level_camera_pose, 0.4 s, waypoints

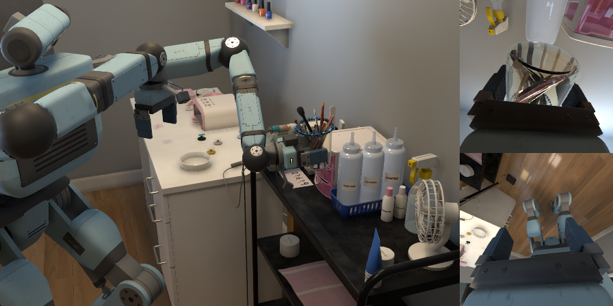R -200 503 1228, 0 100 0, -48 0 -87, 94. L 218 626 1330, 98 -8 16, -17 -5 99, 87. Camera 840, -2 43 90, 100 4 0
R450626557500600500452500413094 L555657582598492516483495599087

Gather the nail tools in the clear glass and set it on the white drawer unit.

R450625557 L563647604599494515485497599077
